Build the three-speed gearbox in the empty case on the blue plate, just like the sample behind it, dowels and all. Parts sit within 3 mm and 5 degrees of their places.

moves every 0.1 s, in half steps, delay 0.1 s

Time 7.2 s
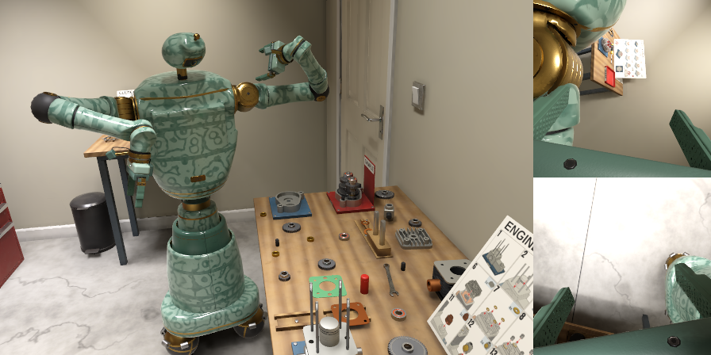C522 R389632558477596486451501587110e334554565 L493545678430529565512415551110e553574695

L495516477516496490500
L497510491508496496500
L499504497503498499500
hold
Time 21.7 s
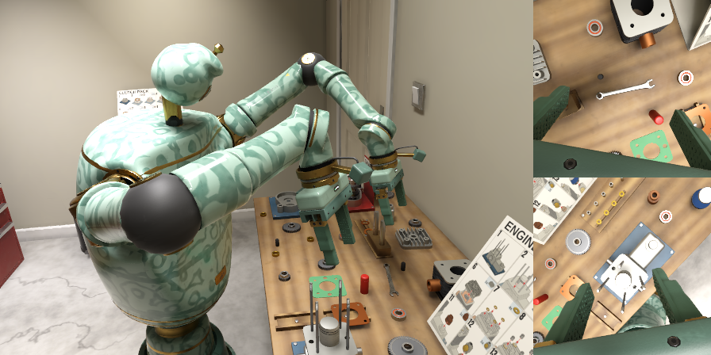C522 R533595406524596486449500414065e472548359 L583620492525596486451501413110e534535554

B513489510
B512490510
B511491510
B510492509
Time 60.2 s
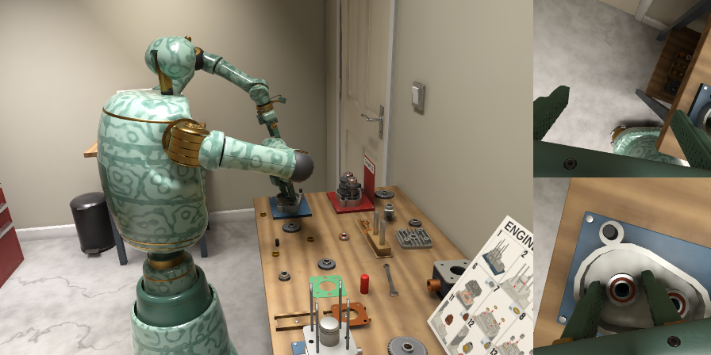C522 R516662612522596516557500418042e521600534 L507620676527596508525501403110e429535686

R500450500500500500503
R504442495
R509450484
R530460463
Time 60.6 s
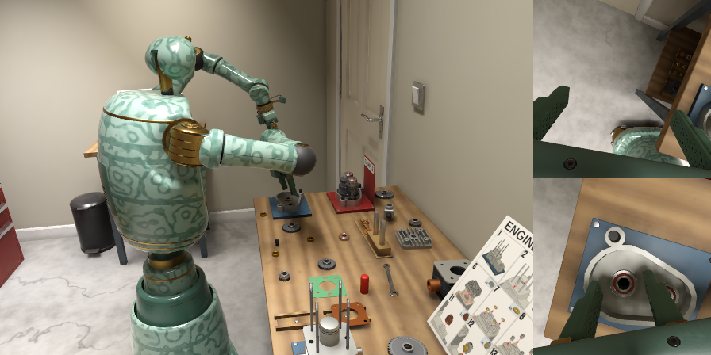C522 R516653611522596516557500418045e523595534 L507620676527596508525501403110e429535686

R550468440
R563476425
R569478419
R570480417
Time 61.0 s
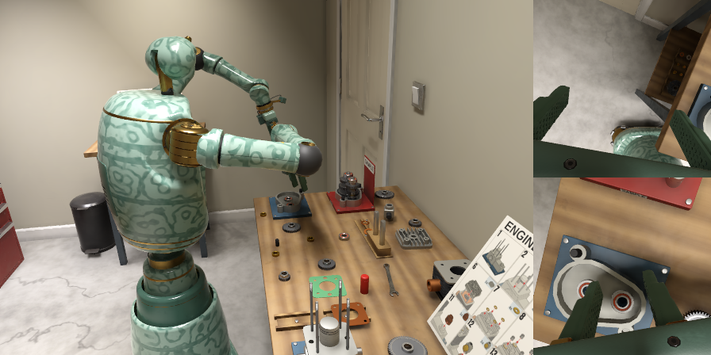C522 R528647599522596516557500418045e526590521 L508620676527596508525501403110e429535686

R570480417
R570482417
R571482415
R569482419
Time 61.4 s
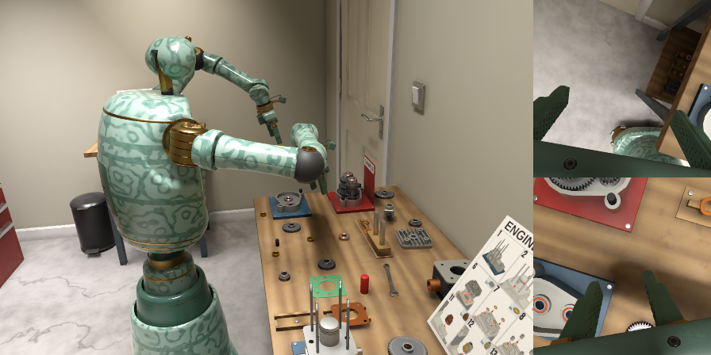C522 R543643581522596516557501418045e525588502 L508620676527596508525500403110e429535686

R569482419
R570482417498498499500
R571482415
R570484417
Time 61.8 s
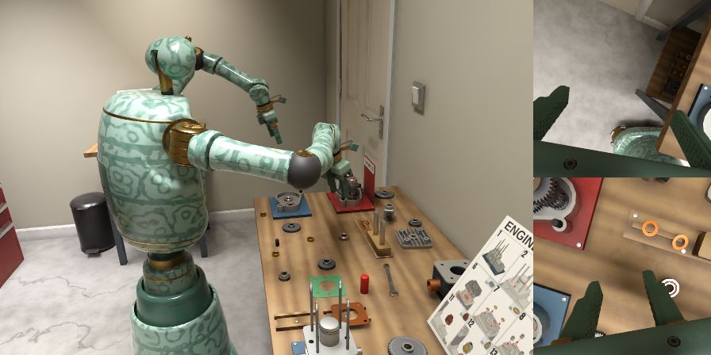C522 R558639564522596516558500419045e521586489 L508620676527596508525501403110e429535686

R569484419
R569482419
R567482420
R556486434
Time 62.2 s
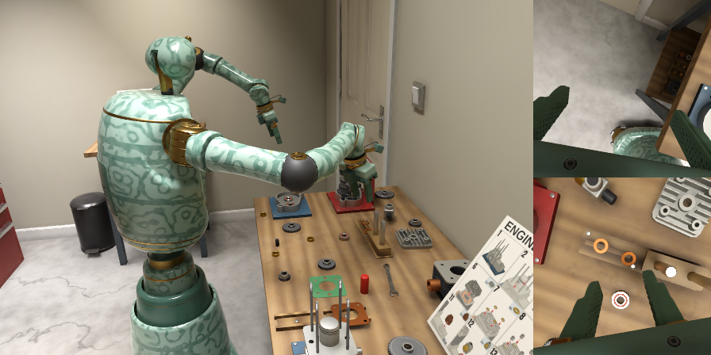C522 R574635546522596516558500419045e518584481 L508620676527596508525501403110e429535686

R541490450
R523492474
R507496492
hold
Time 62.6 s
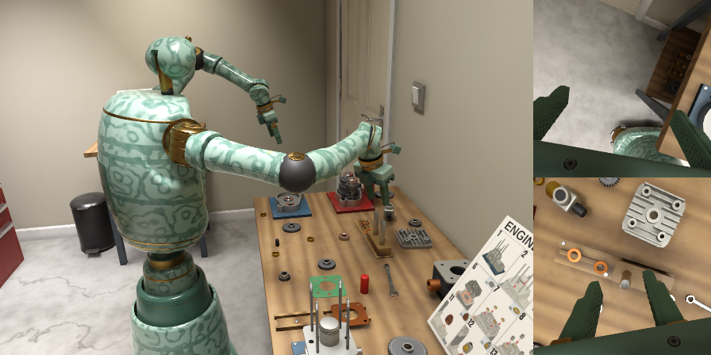C522 R581634538522596516558500419045e517584479 L508620676527596508525501403110e429535686

R498500499
R498504499500500500484
R496522499
R496542499
R497550497e495512496
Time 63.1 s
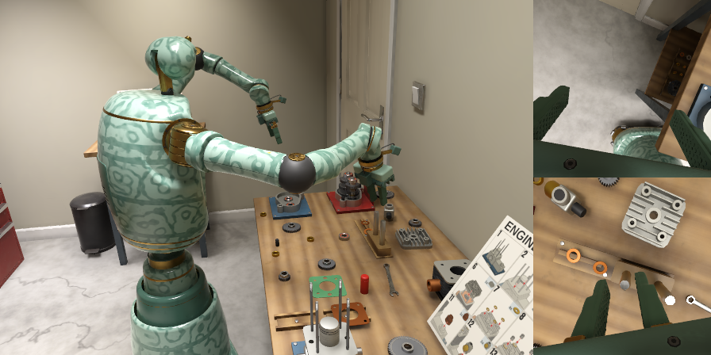C522 R581635537522596516558500419029e517584479 L508620676527596508525501403110e429535686

R498544499503500499500
R500534500
R498528499
R498516499
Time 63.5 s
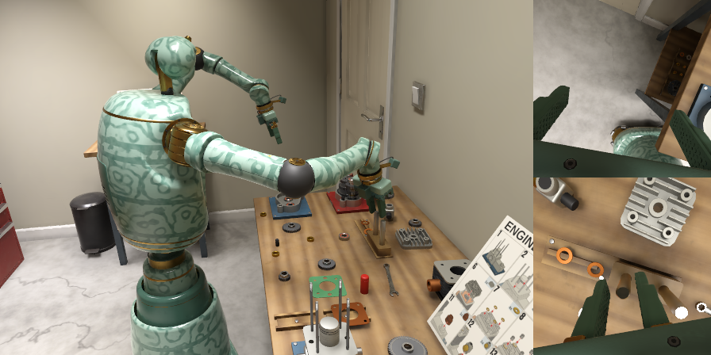C522 R581645537523596517558500419029e516587478 L508620676527596508525501403110e429535686

hold
R500498500
R500498500500500500471
hold
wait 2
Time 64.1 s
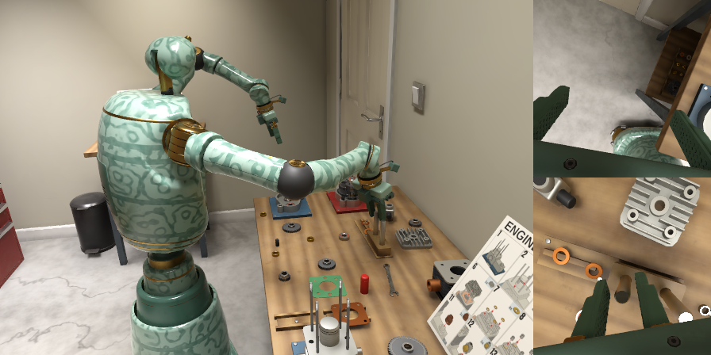C522 R581647537523596517558500419029e516588479 L508620676527596508525501403110e429535686

hold
hold
hold
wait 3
R498474499
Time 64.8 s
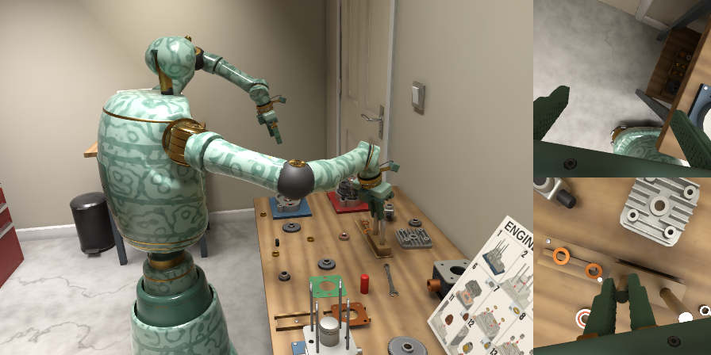C522 R581647537523596517558500419014e516588479 L508620676527596508525501403110e429535686

R498448499
R497436501
R493442508
R479456527
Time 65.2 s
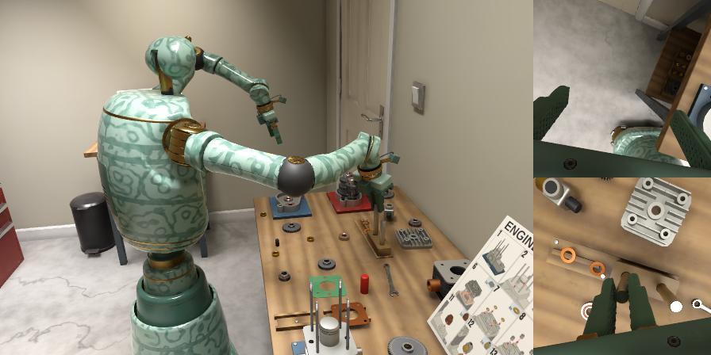C522 R580639537523596517558500419014e516585478 L508620676527596508525501403110e429535686

R460470548
R444480566
R434482578
R430488583500502500500
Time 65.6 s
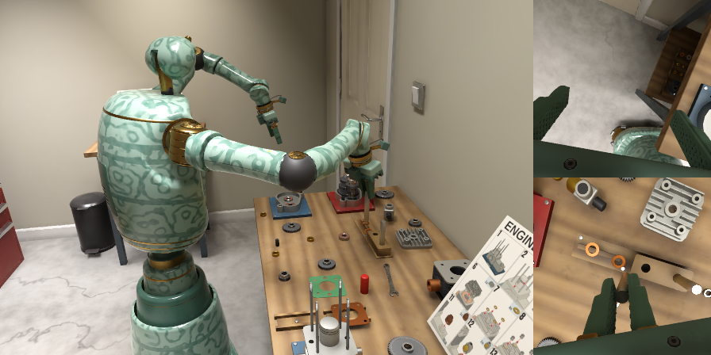C522 R573632546523596517558500419014e517583479 L508620676527596508525501403110e429535686

R430490583e520490538
R431490581500500500500e522488545
R429490580e522490551
R428490582e521492559
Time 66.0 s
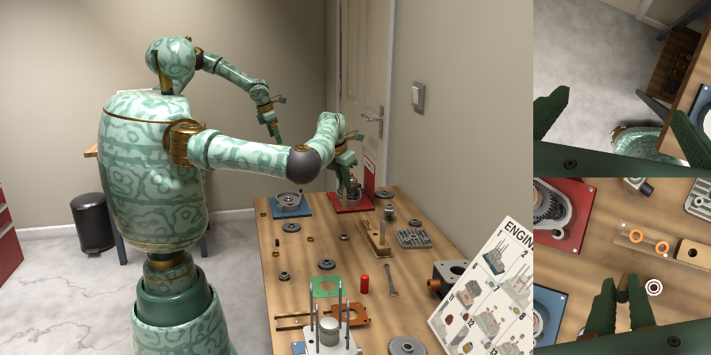C522 R558630564523596516557500418014e521581487 L508620676527596508525501403110e429535686

R429492585e521490567
R430494583
R430494583
R428494582
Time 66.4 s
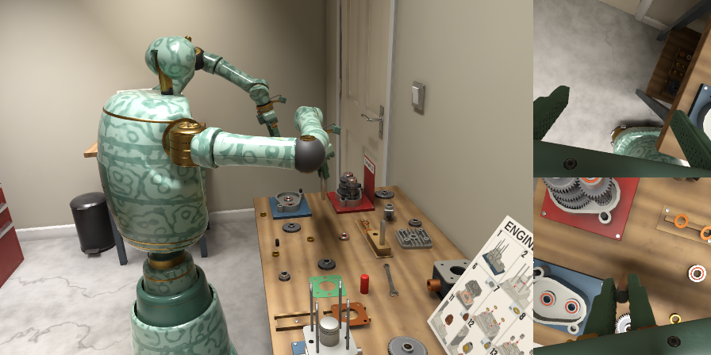C522 R543629581523596516558500418014e526579501 L508620676527596508525501403110e429535686

R428496582
R430498583
R431502581
R435512574
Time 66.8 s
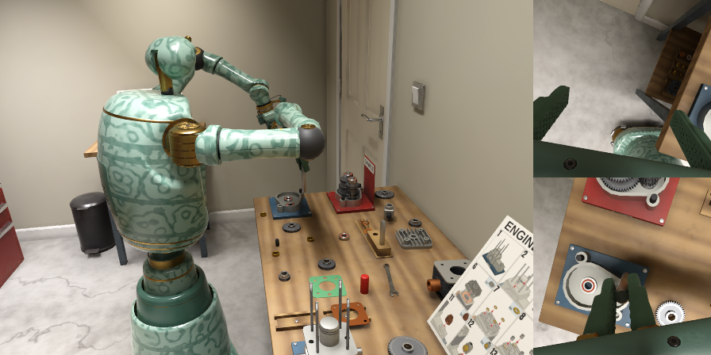C522 R528628599523596516557499418014e527577519 L508620676527596508525501403110e429535686

R445522560
R467532538
R484538516
R495526503
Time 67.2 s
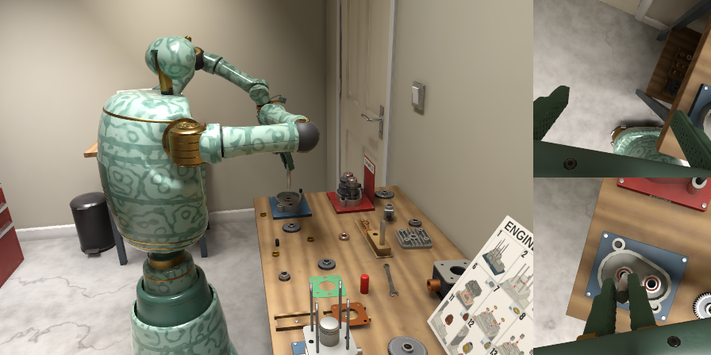C522 R517633612523596516558499418014e525578534 L507620676527596508525501403110e429535686

R498508499
hold
hold
R497502497
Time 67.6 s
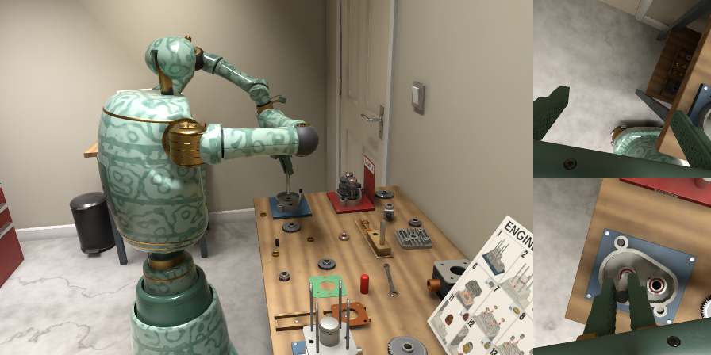C522 R517636613523596516558500418014e525581535 L508620676527596508525501403110e429535686

R497508497
R496512499
R498512499
R498512499
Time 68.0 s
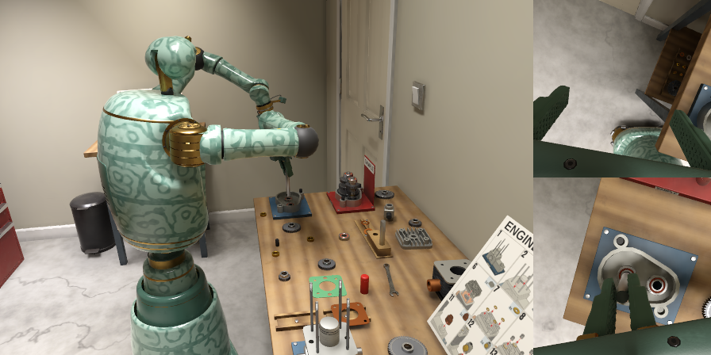C522 R516638612523596516558500418014e525582535 L508620676527596508525501403110e429535686

R499514497
R499514497
R500512500501502498500
R500512500
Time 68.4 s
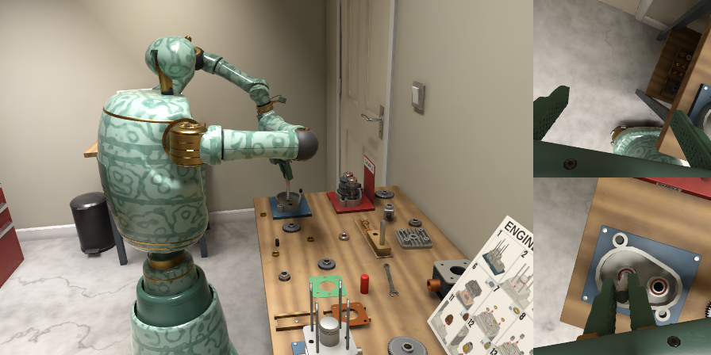C522 R516642612523596516558500418014e525584535 L508620676527596508525501403110e429535686

R500512500
R500512500
R500512500
hold
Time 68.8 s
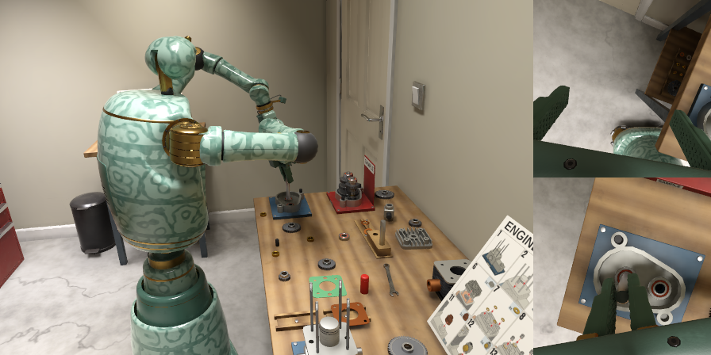C522 R516645612523596516557500418014e524586535 L508620676527596508525501403110e429535686

hold
hold
R500500500500500500510
R500500500500500500508
R498500499
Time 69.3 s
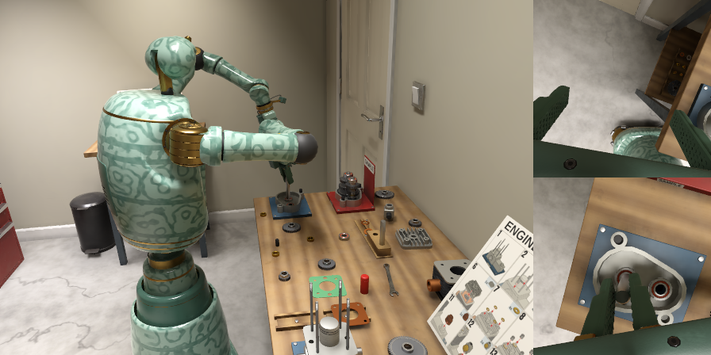C522 R516645612523596516557500418024e524586535 L508620676527596508525501403110e429535686

hold
R498484499
R498458499
R501436496500500500523
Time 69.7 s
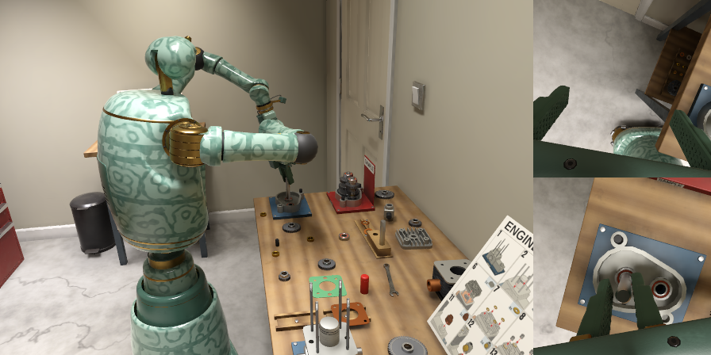C522 R516644612523596516557500418022e524586535 L508620676527596508525501403110e429535686

R505428491500504500500
R517436474500510500500
R534454450500514500500
R549474429500516500500
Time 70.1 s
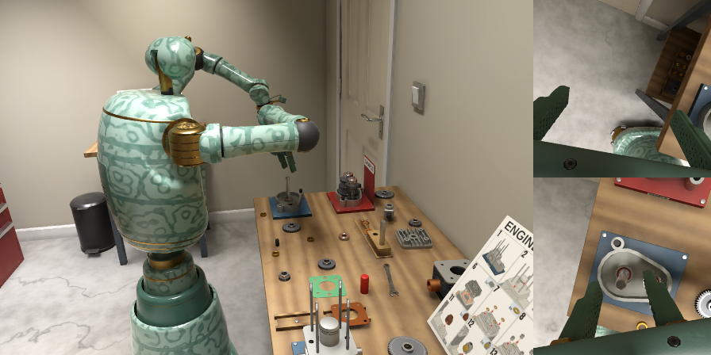C522 R518631610524596515554500416045e526576532 L507620676527596508525501403110e429535686

R562488417500520500500
R566496410499522502500
R564500409499522502500
R564502409500522500500
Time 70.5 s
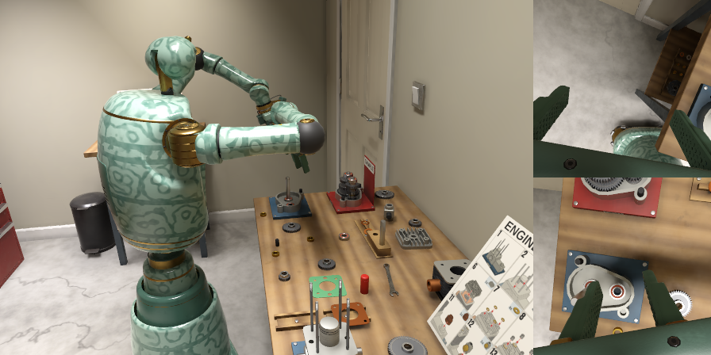C522 R530627593525596512542500409045e527574515 L508620676527596508525501403110e429535686

R564504409498522499500
R565506407498522499500
R565508407498522499500
R564508409500522500500
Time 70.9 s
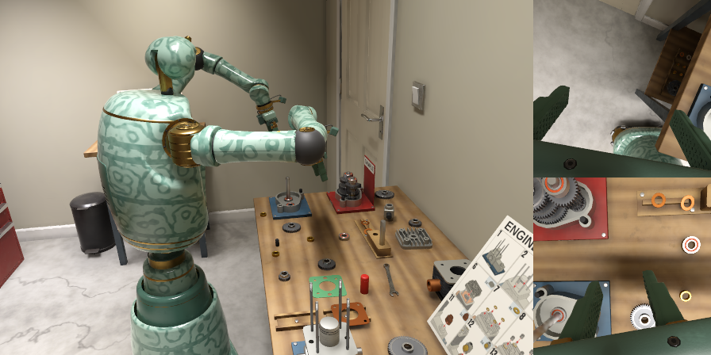C522 R544628574527596508527500404045e525575498 L508620676527596508525500403110e429535686

R563508411500522500500
R564508409500522500500
R564508409500520500500
R564508409498520499500
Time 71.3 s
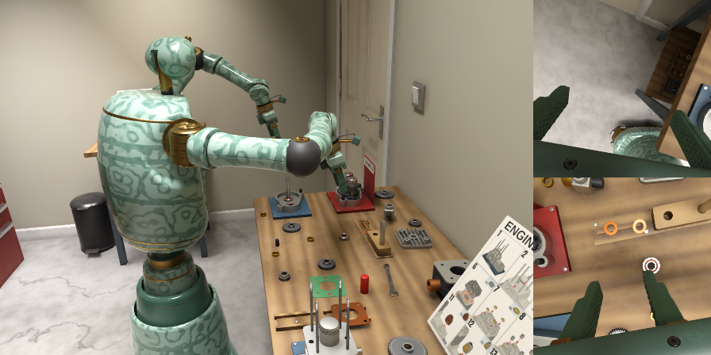C522 R558630555527596504511501401045e520577484 L508620676527596508525501403110e429535686

R564508409498522499500
R562510410500522500500
R562510410500522500500
R557508419500520500500
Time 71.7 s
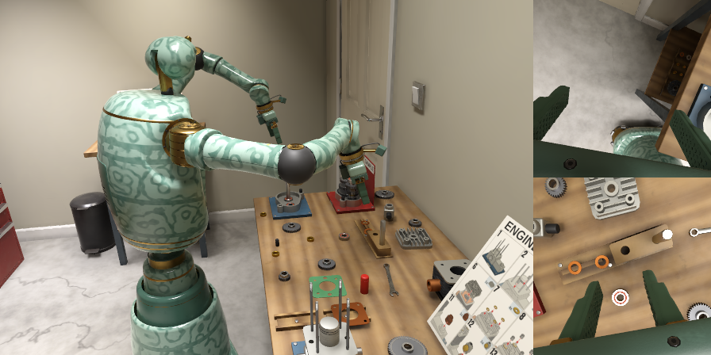C522 R572632536527596499495500400045e516578477 L508620676527596508525501403110e429535686

R546506435501516498500
R530502457499510497500
R512500483
hold
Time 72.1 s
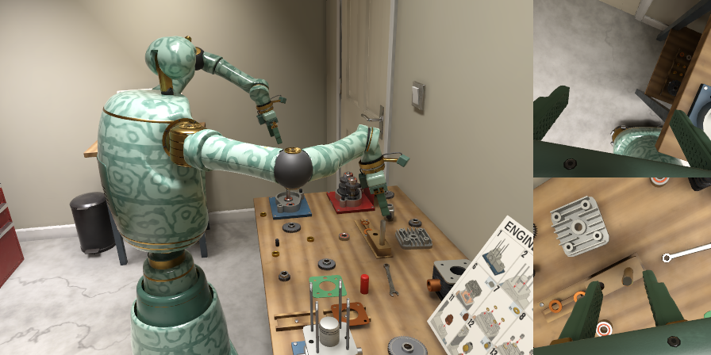C522 R582634521527596496484500401045e515579474 L508620676527596508525501403110e429535686

hold
hold
R496522499500500500484
R496542501
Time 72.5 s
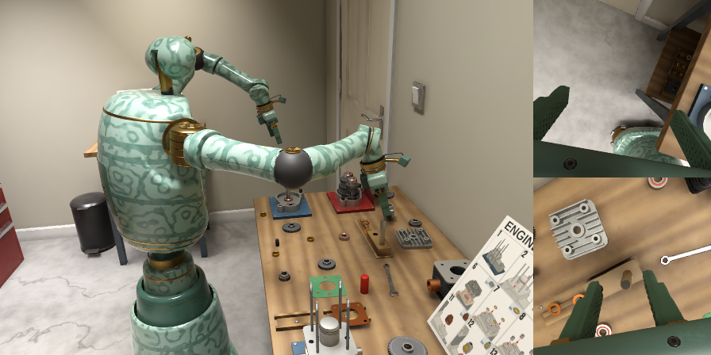C522 R583634521527596495483500401045e515579474 L508620676527596508525501403110e429535686

R496550501
R498544499
R498536499
R500526500
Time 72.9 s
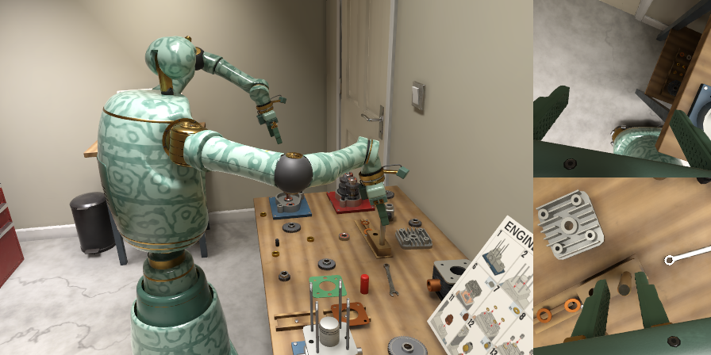C522 R582644521527596495483500401029e515583475 L508620676527596508525501403110e429535686

R498516499
hold
hold
R500498500500500500471
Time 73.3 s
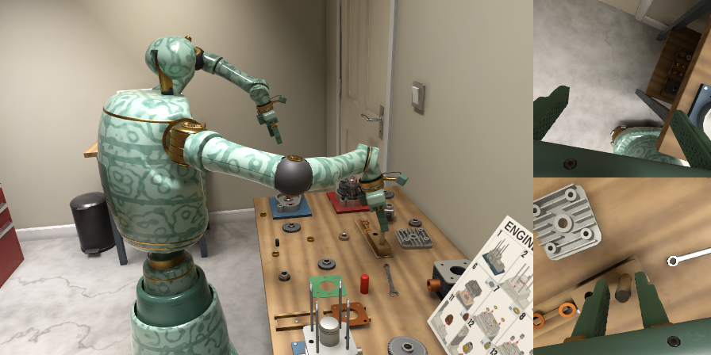C522 R582648521527596495483500401029e515584475 L508620676527596508525501403110e429535686

R500498500
hold
hold
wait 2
R498472499
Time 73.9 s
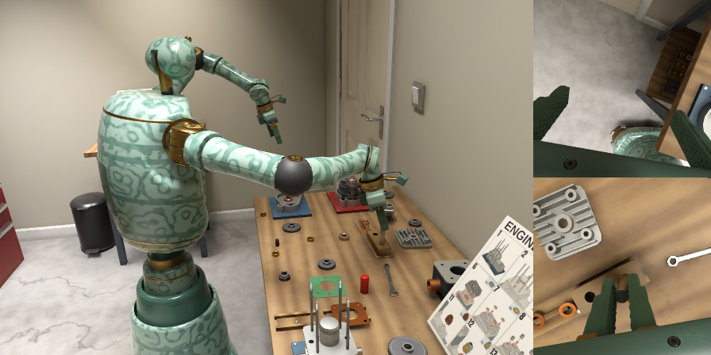C522 R582647521527596495483500401014e515584475 L508620676527596508525501403110e429535686

R498446499
R497434501500502500500e503470499
R494438506500504500500
R481452521500512500500
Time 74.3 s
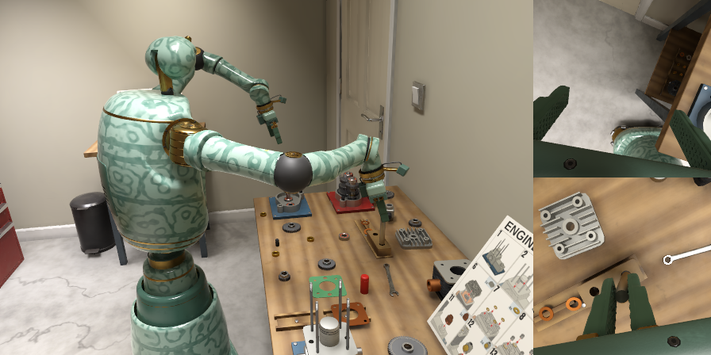C522 R582639521527596495483500401014e515580474 L508620676527596508525501403110e429535686

R464468541500520500500
R446478565500528500500
R434484578500532500500
R430488583502534501500
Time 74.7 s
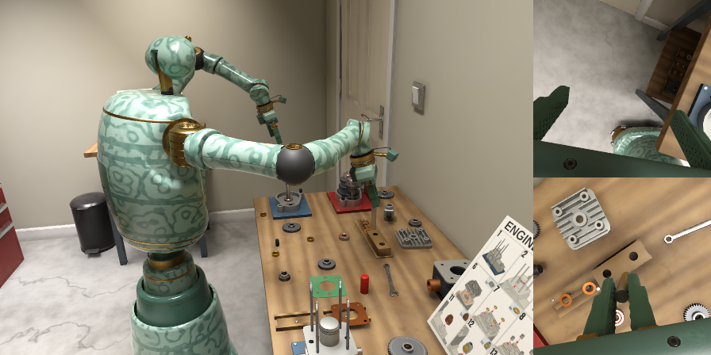C522 R575631529526596491470500405014e516577477 L508620676527596508525501403110e429535686

R428490582502536501500
R428490584500538500500
R427490586499536502500
R427492586499536502500
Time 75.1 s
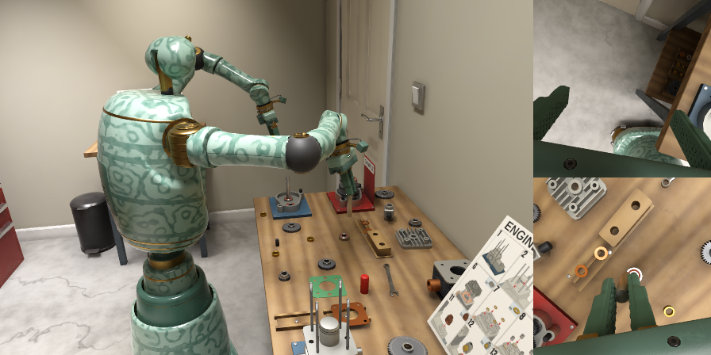C522 R560629547524596485446500416014e522573487 L508620676527596508525501403110e429535686

R425492586502538501500e521460582
R426494584502538501500
R428494582500536500500
R425494586500536500500
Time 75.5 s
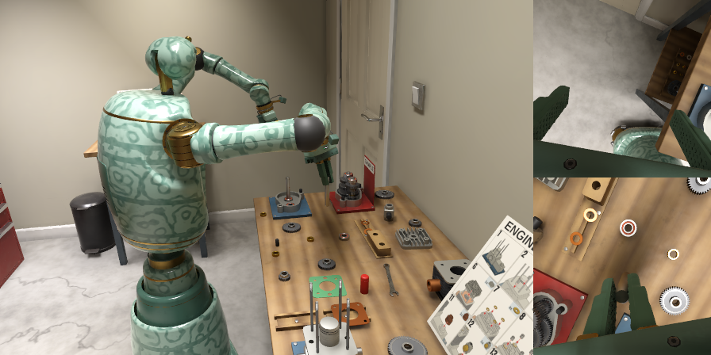C522 R544628564518596480425500433014e526566504 L508620676527596508525501403110e429535686

R425496586502536501500
R426500584502536501500
R429504580502536501500
R434512576502534501500
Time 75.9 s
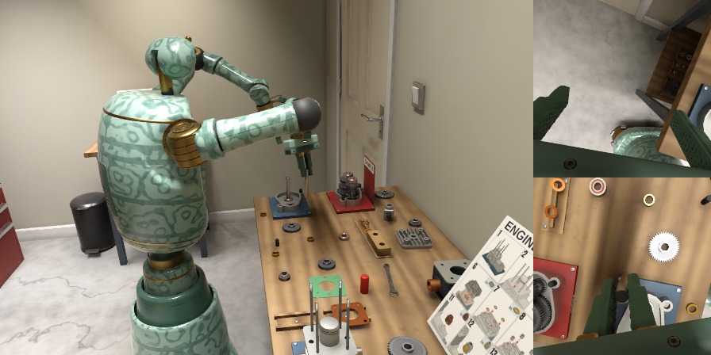C522 R529628582512596475411500455014e525559526 L508620676527596508525501403110e429535686

R444522564502528501500
R464534541500520500500
R482538517502514501500
R494526505
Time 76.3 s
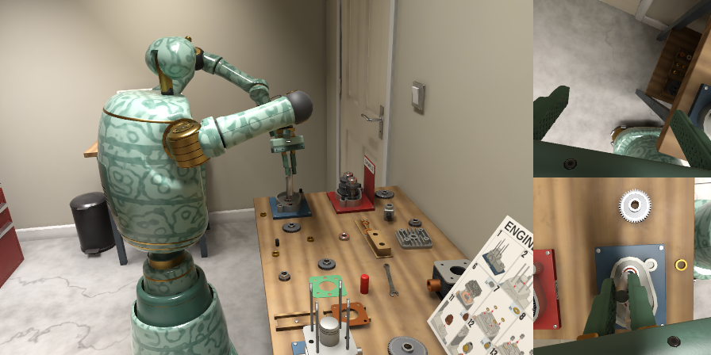C522 R517632596507596473403500475014e522559542 L507620676527596508525501403110e429535686

hold
R500498500500500500500
hold
R498498499
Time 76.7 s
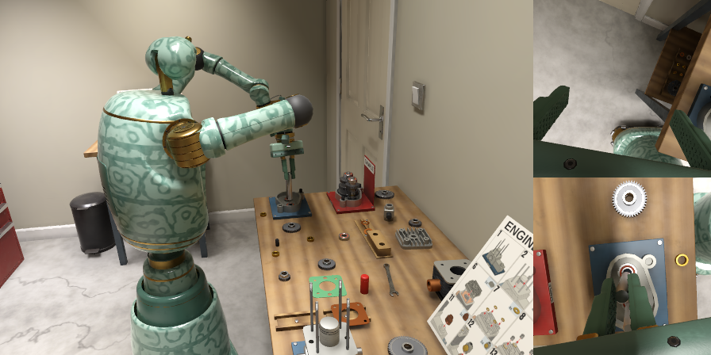C522 R517636596506596474402500478014e522562542 L508620676527596508525501403110e429535686

R498500499
R496508499
R496516499498500499500
R497518497
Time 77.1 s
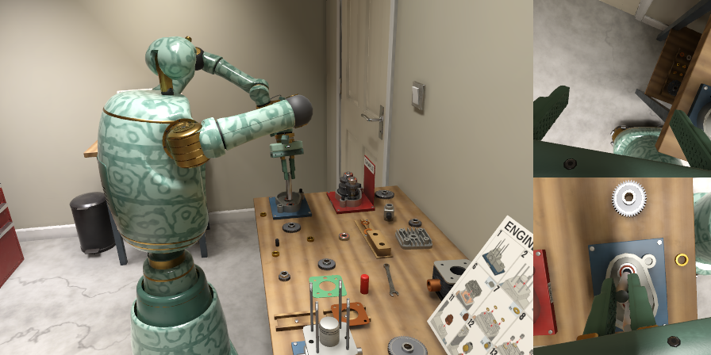C522 R516637596506596473402500478014e522562543 L508620676527596508525501403110e429535686

R499516497
R498514499
R500512500
R500512500
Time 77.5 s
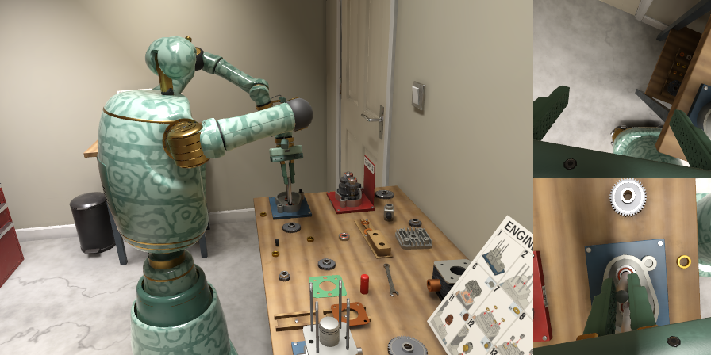C522 R516640596506596473402500478014e522564543 L508620676527596508525501403110e429535686

R500514500
R498514499
R498512499
R498510499
